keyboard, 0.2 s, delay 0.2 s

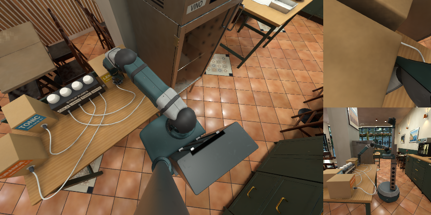R -403 784 568, -60 78 -18, 71 62 32, 11, tips 13 37 123, 23 63 126, 6 62 126. Base. Camera 1644, 0 92 39, 100 0 0

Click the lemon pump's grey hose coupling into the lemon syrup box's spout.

> d3 f1 s2 x11
